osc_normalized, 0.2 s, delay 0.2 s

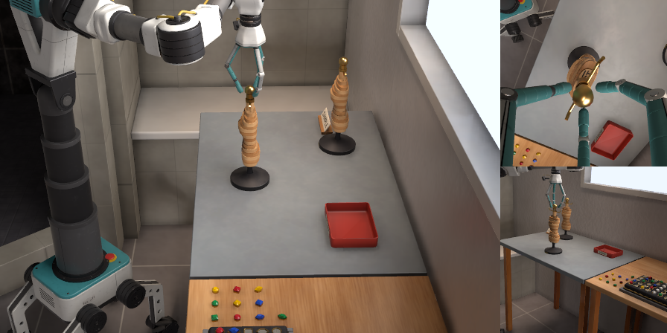R 357 -484 319, -1 0 -100, 67 -75 0, 40, tips 0 -26 199, 23 13 200, -23 13 200. Base. Camera -1046 -1783 1285, 62 57 -54, 68 -73 0

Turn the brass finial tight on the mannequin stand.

[-0.001, 0.001, 0.001, 0.001, 0.002, 0.641, 0.55, 0.000, 0.000, 0.000, 0.000, 0.000, 0.000, 0.000, 0.000, 0.000, 0.000, 0.000, 0.000]
